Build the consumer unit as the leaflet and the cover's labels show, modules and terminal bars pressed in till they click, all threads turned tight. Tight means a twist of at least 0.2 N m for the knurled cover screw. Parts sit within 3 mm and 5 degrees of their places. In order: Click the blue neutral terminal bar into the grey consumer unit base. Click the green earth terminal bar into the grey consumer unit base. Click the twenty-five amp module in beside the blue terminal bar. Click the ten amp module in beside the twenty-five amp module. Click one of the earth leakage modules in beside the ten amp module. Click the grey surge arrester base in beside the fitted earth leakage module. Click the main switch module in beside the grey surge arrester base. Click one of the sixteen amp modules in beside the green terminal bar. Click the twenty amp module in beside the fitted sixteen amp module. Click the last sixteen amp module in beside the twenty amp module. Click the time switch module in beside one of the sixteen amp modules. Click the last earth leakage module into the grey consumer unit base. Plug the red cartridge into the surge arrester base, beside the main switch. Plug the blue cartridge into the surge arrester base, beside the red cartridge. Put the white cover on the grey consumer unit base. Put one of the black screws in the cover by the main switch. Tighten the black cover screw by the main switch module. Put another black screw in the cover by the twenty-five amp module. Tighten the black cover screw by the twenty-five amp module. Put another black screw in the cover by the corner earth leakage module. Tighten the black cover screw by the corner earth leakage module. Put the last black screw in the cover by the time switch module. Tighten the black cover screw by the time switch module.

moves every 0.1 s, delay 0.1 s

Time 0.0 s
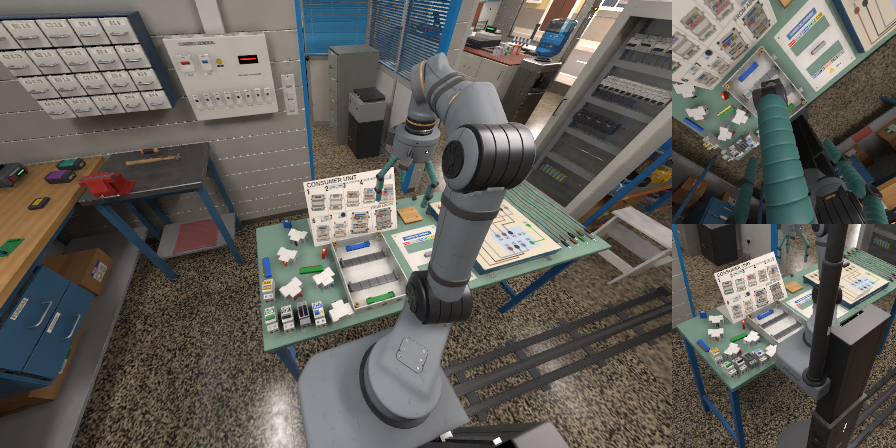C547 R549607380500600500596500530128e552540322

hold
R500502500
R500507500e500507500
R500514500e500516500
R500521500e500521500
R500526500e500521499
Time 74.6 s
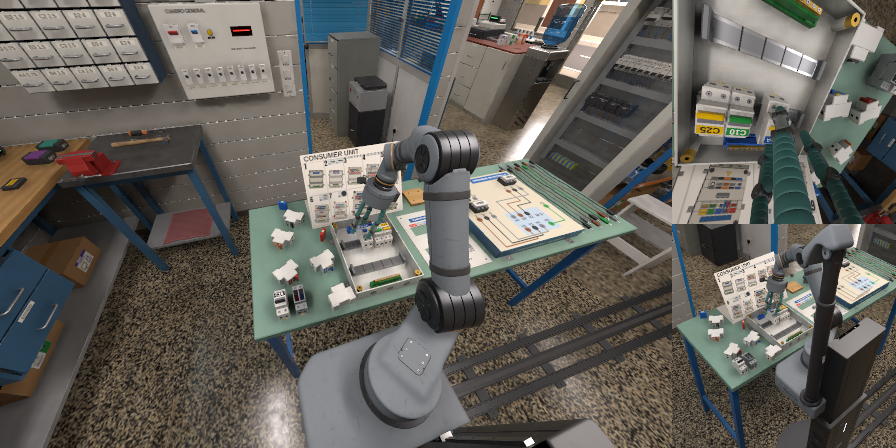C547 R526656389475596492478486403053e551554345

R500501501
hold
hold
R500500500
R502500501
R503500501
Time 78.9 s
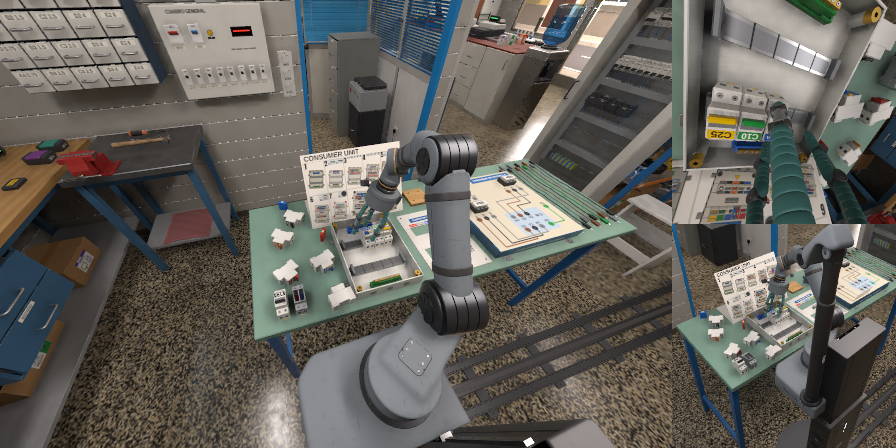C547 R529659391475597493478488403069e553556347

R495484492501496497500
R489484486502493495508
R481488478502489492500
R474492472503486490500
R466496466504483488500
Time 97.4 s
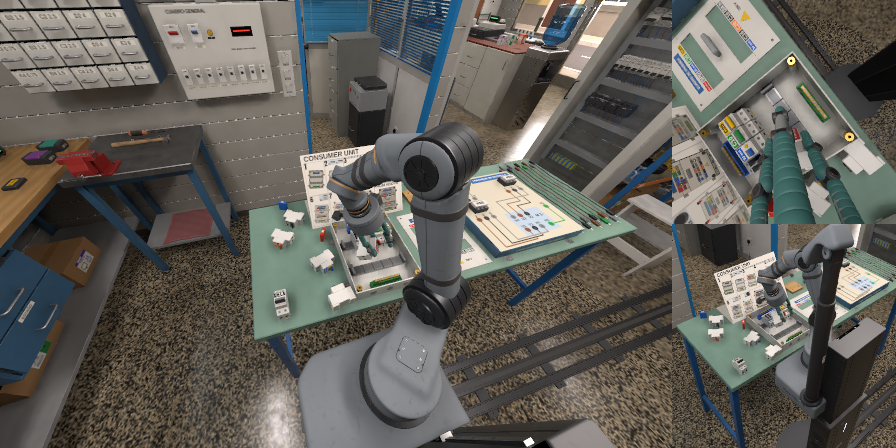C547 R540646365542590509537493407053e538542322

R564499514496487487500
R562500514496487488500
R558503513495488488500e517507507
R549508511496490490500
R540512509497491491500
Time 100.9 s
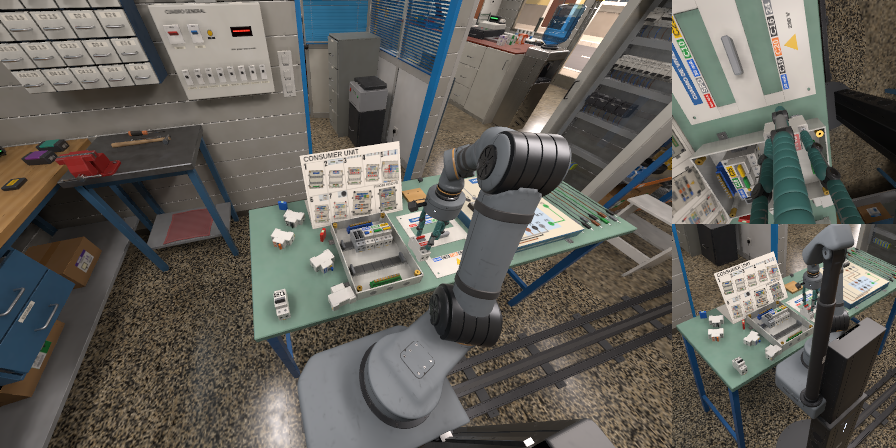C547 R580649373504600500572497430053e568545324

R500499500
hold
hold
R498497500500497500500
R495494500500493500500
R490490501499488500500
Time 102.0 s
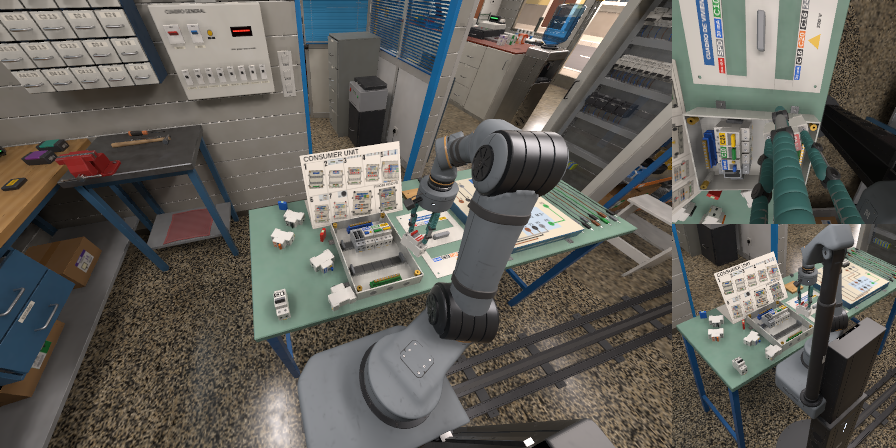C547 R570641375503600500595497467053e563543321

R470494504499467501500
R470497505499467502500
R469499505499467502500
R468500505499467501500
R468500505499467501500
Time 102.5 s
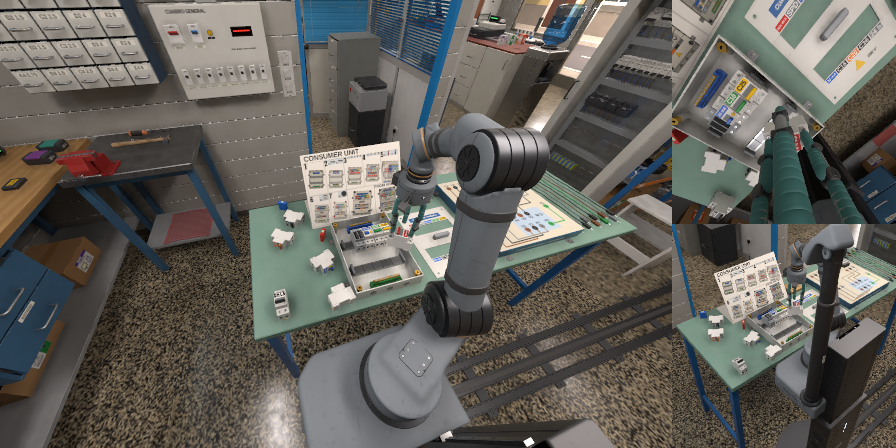C547 R554639378501600499596499529053e557543324

R468499505499466502500
R469499505500466502500
R469500504500467502500
R468499504500467502500
R468499505500467502500
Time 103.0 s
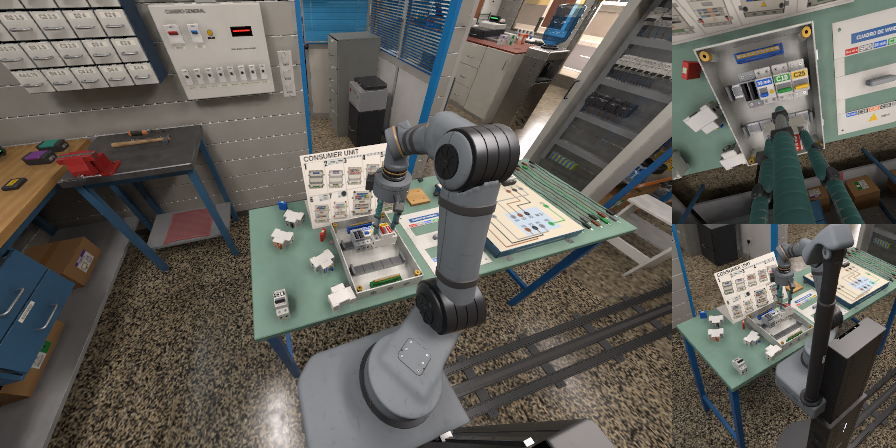C547 R537639380499600499561502579053e550544328

R469499505500467501500
R469500505500466501500
R469500505501466502500
R469499505501467502500
R469499505501467502500
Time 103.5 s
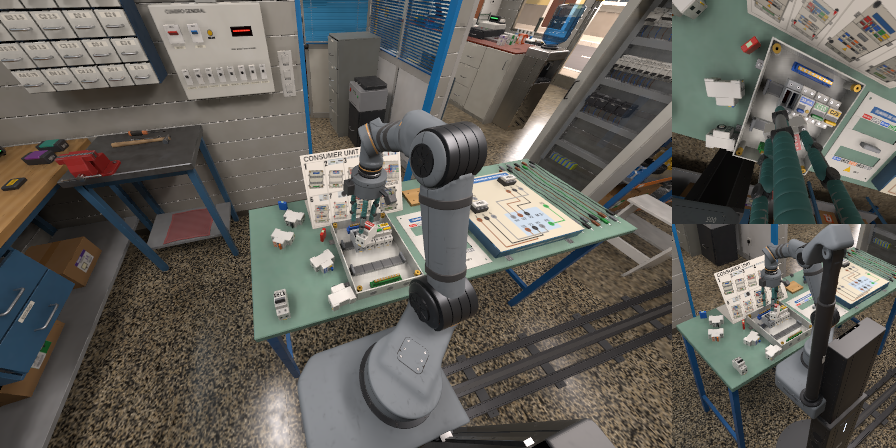C547 R520639383497600498502502600053e542546333

R470501505501467501500
R473505504501469501500
R479509503501471502500e490509510
R487514501501475502500
R493518501501479502500
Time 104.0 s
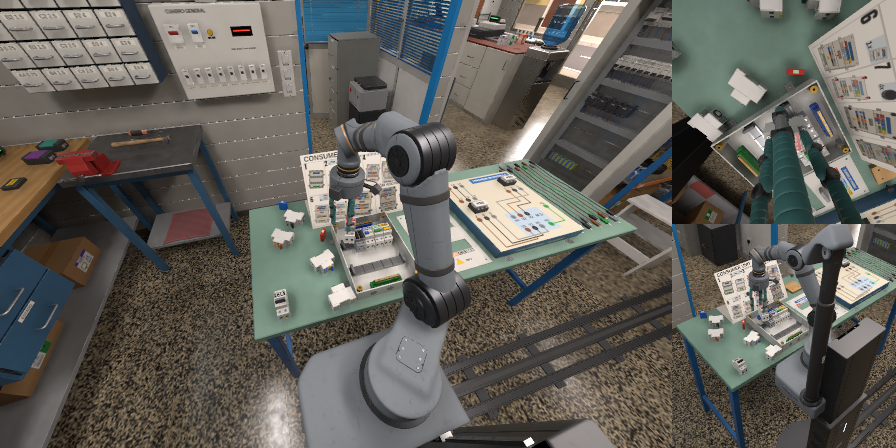C547 R507642386496600497447500585053e535550338

R498521501501485501500
R502520500500489500500
R504516499500493500500
R504510499500496500500
R502505499
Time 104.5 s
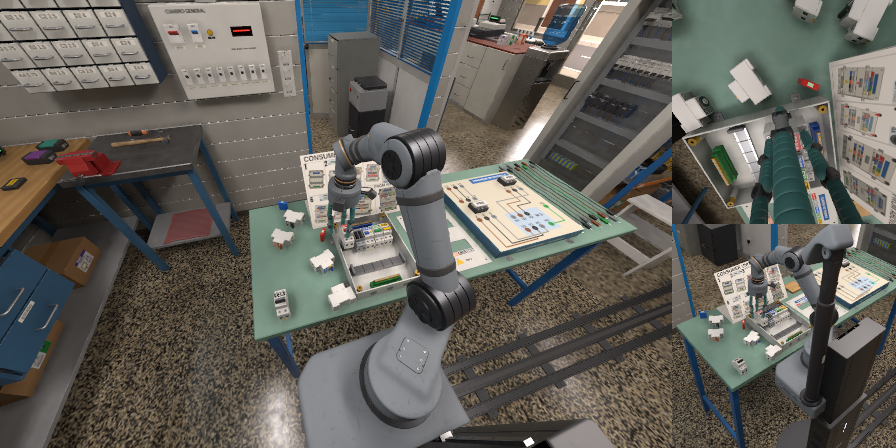C547 R506652386495600497429499571053e534552341

hold
hold
hold
hold
R502499500501500499500
R503500501
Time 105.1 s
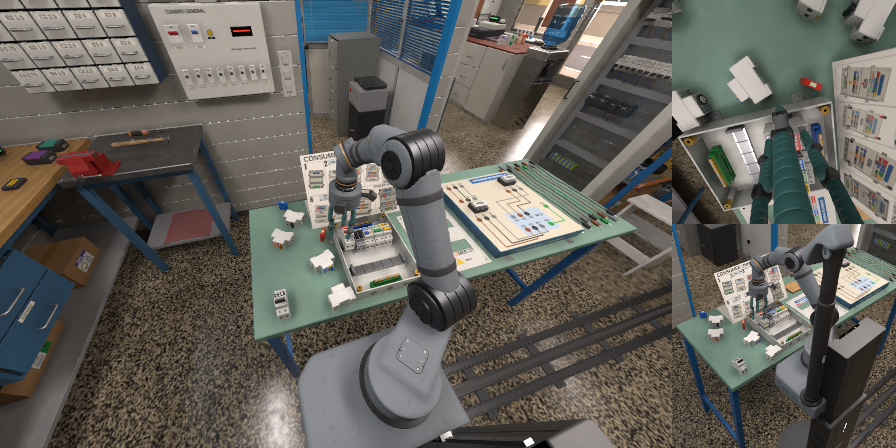C547 R506653386495600497429499570053e534553341

R504501501501499498500
R505502501501499498500
R503503501
R502504500500500499500
R500505500
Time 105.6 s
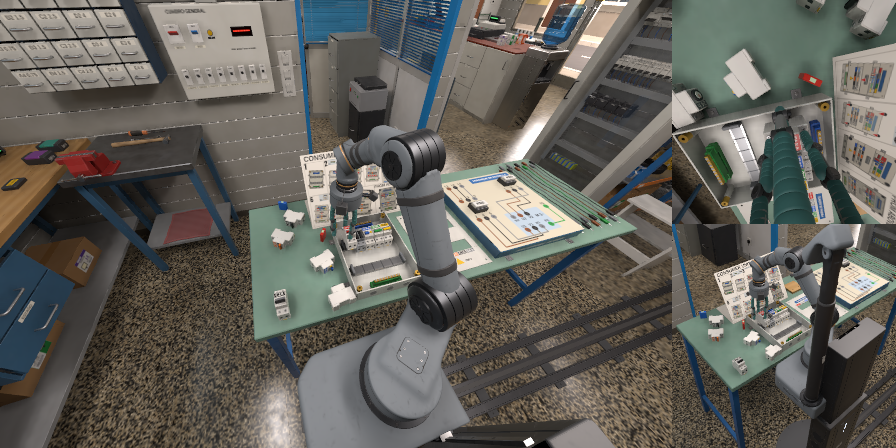C547 R508654386498600498428499569053e534553341

R500505500
R500505500
R500505500
R500505500
R500505500
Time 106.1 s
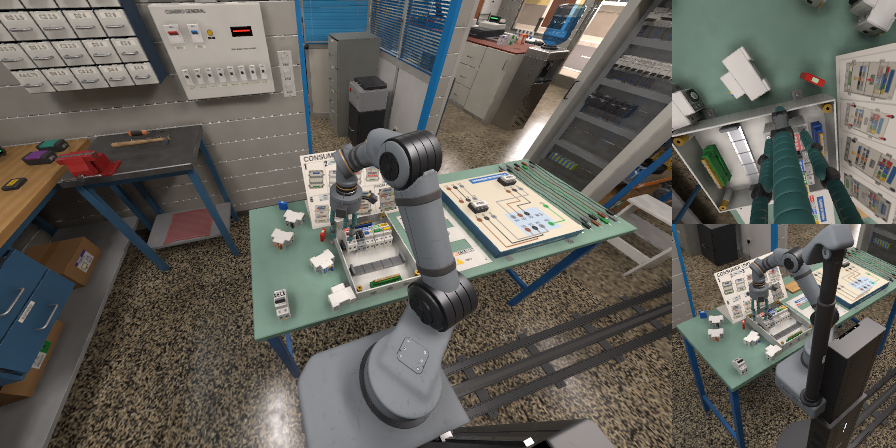C547 R508657386498600498428500569053e533554343

R500504500
R500504500
R500505500
R501505500
R501505500
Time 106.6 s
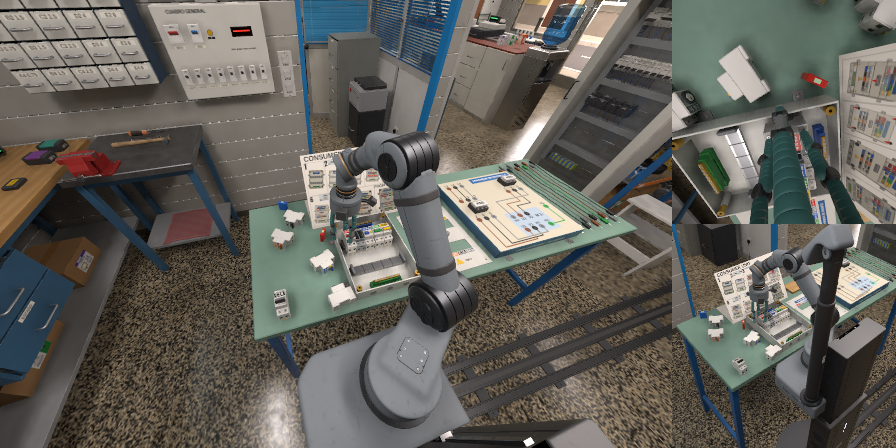C547 R508660386498600498428500569053e533555344

R501506500
R501507501
R501509501
R501510501
R501512501
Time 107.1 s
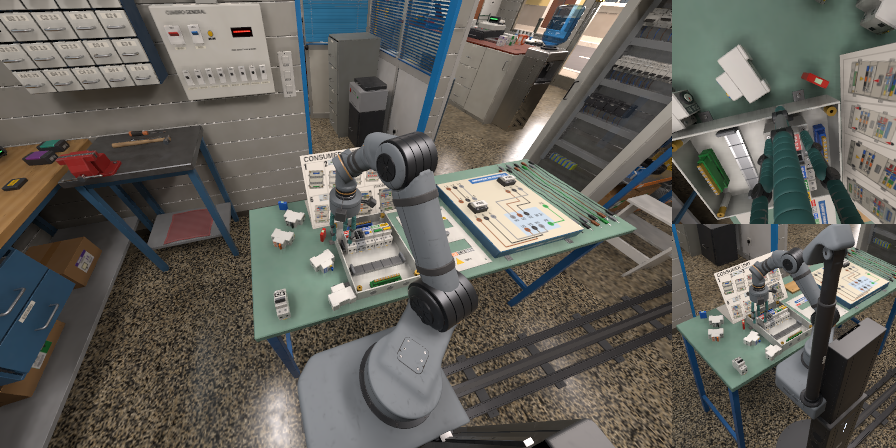C547 R508661387499600499428500570053e532555345

R501513501
R501514501
R501516501
R500501502500500500500
hold
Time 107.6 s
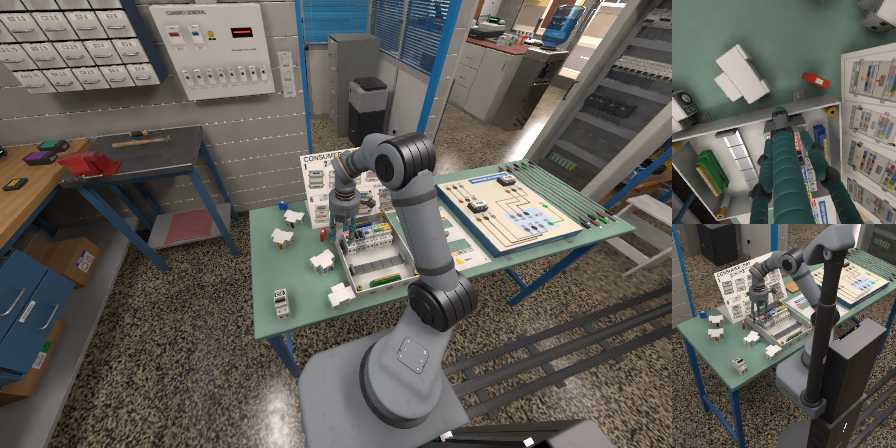C547 R508662387499600499428500570053e532556345

hold
hold
hold
hold
R501501501500500501500
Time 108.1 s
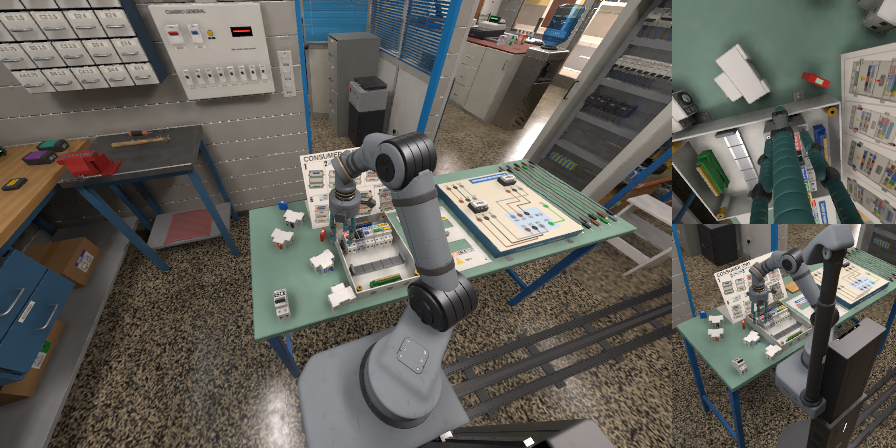C547 R508661386499600499428500570053e532555344

R501500501
R501499501
hold
R500498500
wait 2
R500499500500500500515
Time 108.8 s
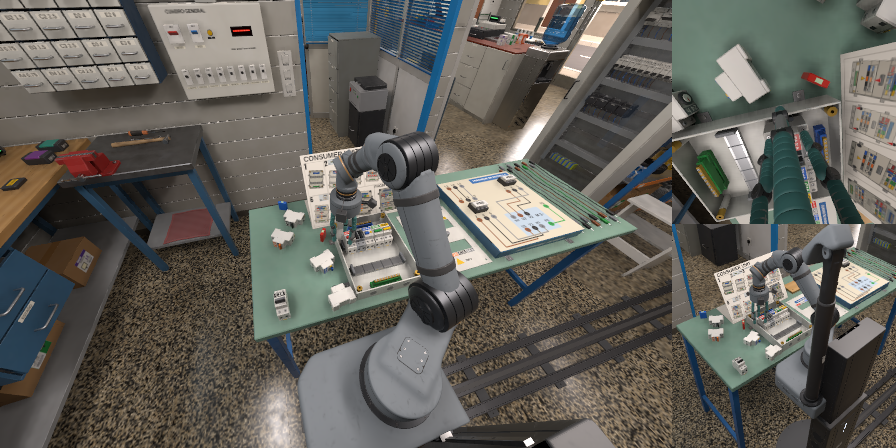C547 R509661386498600499428500570053e533555343

hold
hold
hold
hold
hold
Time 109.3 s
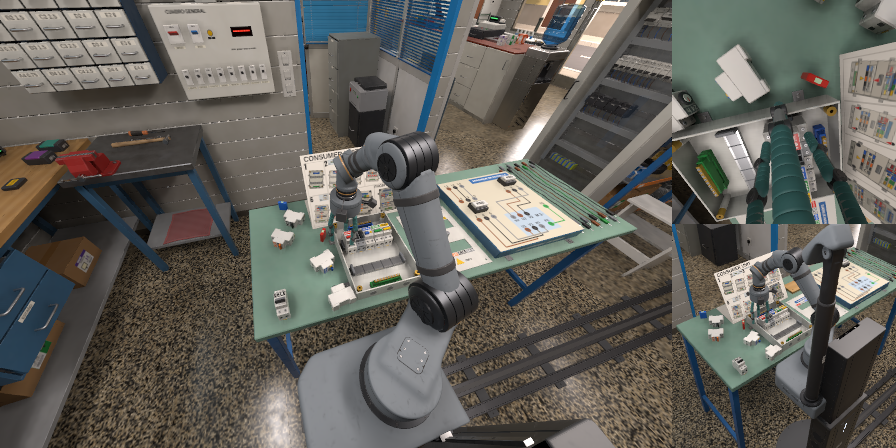C547 R508661386498600499428500570068e533555344

R500499500
R501495500
R500490501
R498485502501500500500
R492483504503500499500
R484482507507500498500
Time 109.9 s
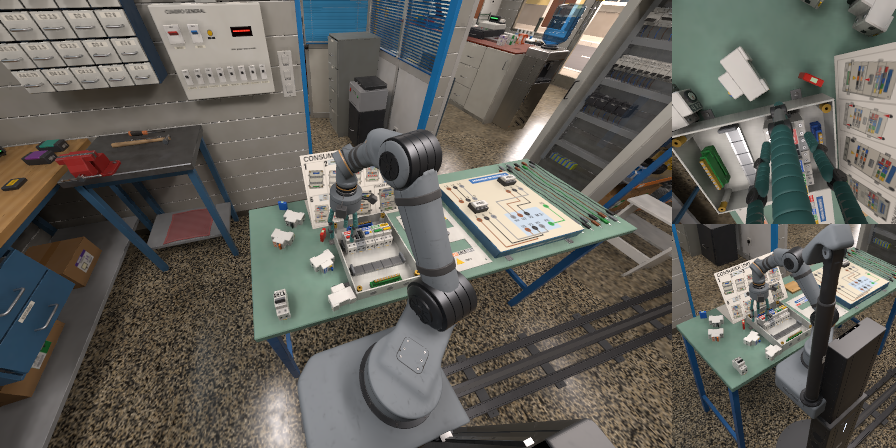C547 R507655387498600501428498570068e533553341

R474484511511500496500
R463489514516501495500
R453494519520502494500
R445497522523502493500
R441501523525501493500
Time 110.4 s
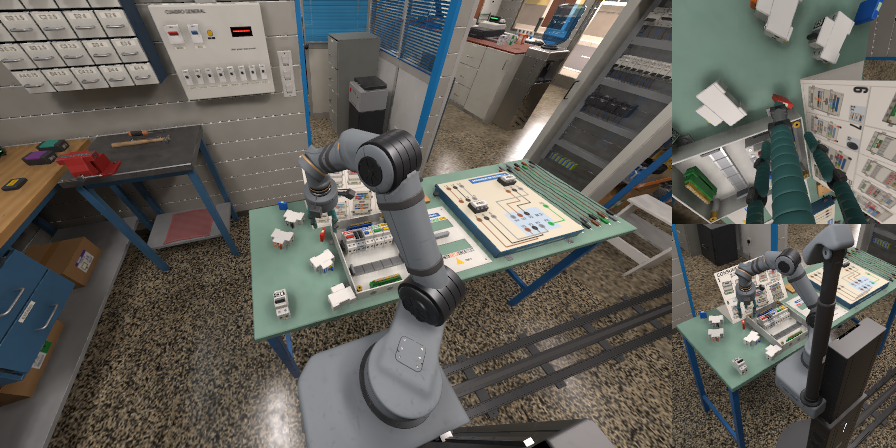C547 R490650395507596526429487569068e523551337

R442507522526501493500e444526496
R445513521525501494500e444536497
R450519520524501494500
R458524517521501495500
R466525513517500496500
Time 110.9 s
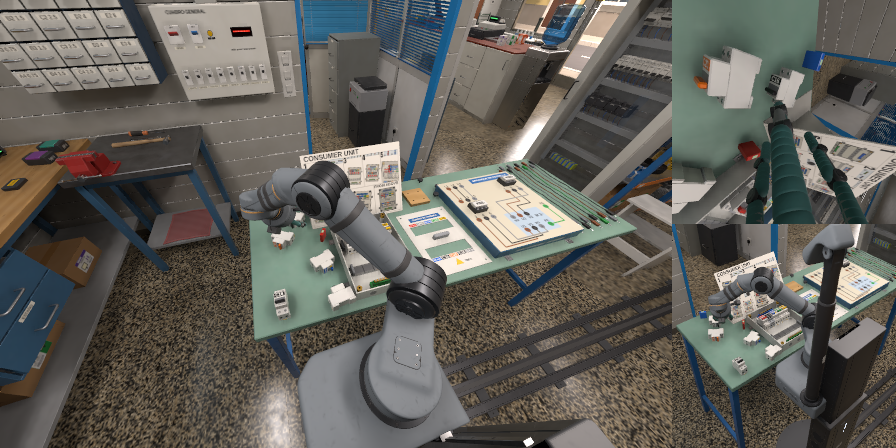C547 R460658407520573566427466560068e488571336

R478522509513500497500
R487516506509500498500
R493510504506500499500
hold
hold
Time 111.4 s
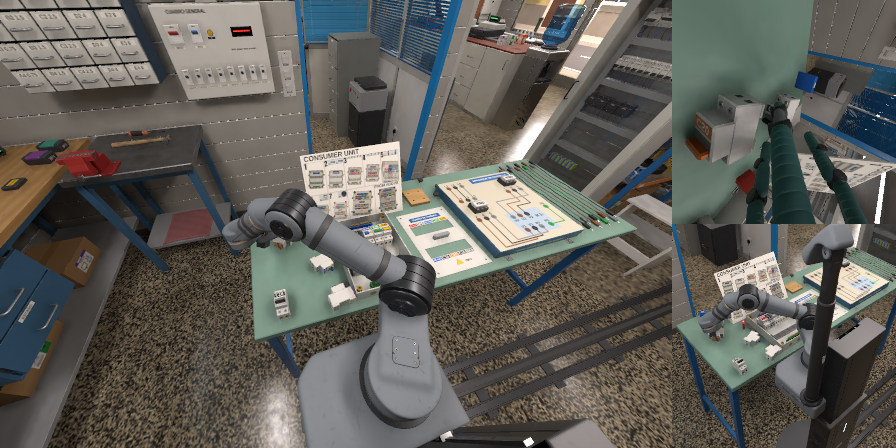C547 R452665410523561576426461555068e477583336

R501500500
hold
R500502502
R502504504
R503507509
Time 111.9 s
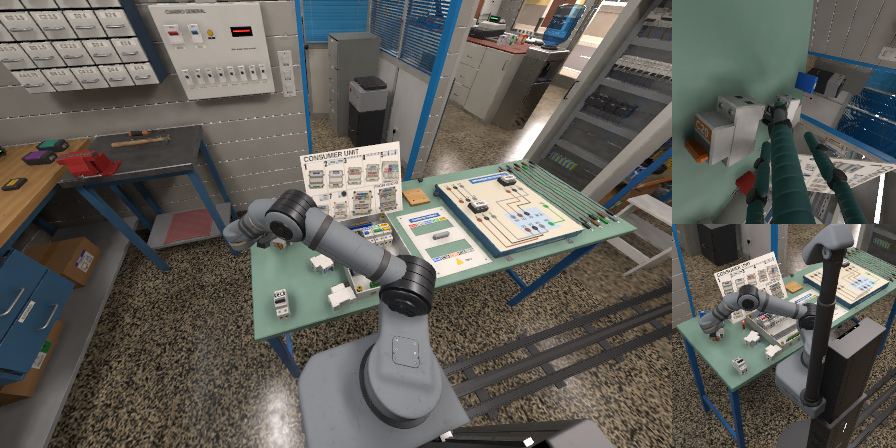C547 R452666411523562575426461554068e477583336

R505510514500500499500
R505512516
R504512514
R504509511
R502506508
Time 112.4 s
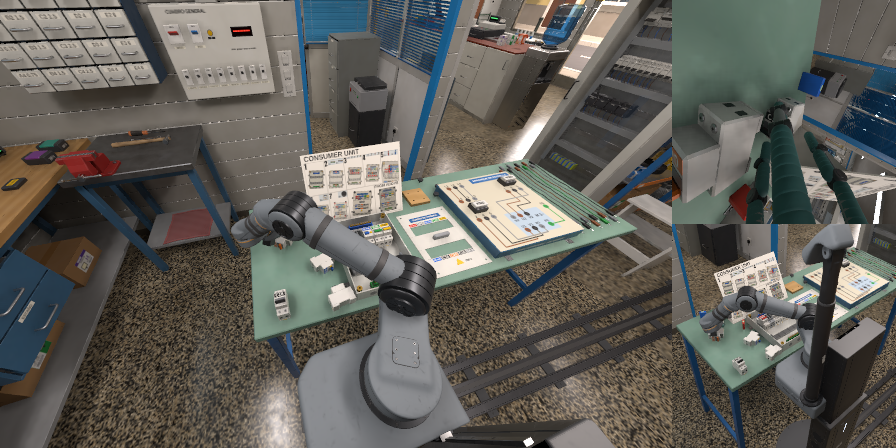C547 R455671418523561575426461555068e477588341

R501504505
hold
hold
R500499499500500500471
hold
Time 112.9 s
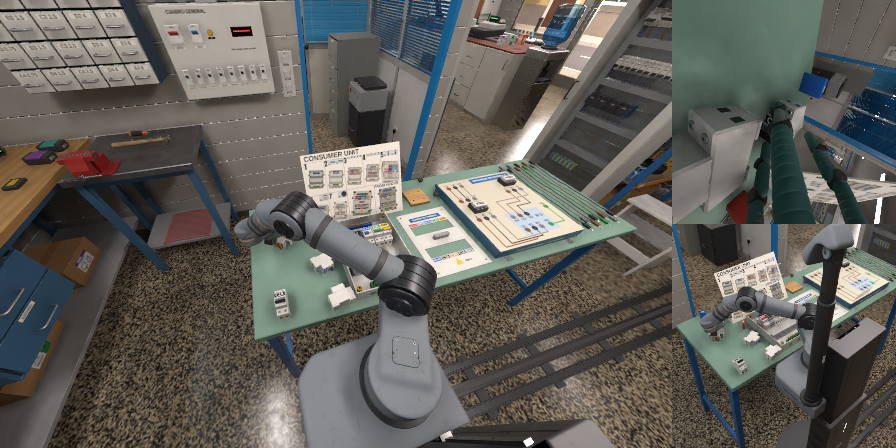C547 R455672419523561575426461555068e477589342

R500500500
hold
hold
hold
hold
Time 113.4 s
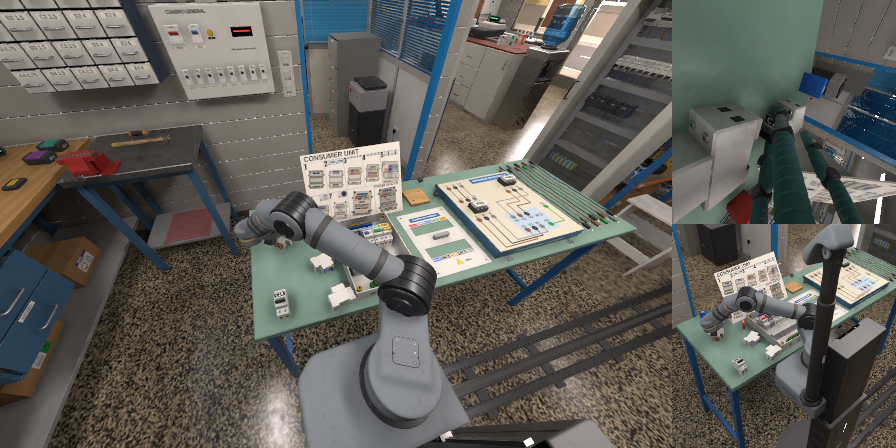C547 R455672419523561575426461555053e477589342

hold
hold
R501496500
R500491500
R500484500
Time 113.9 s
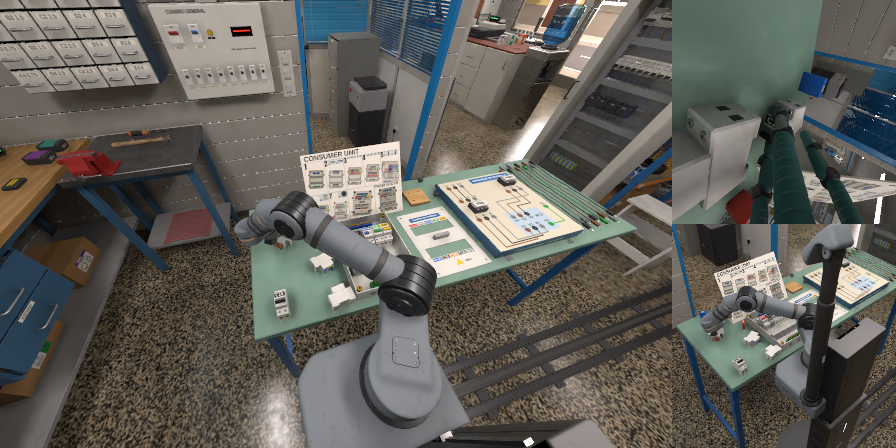C547 R455671419523562575426461555053e478588341

R500481500
R500483499
R500488500
R500494500
R500497500
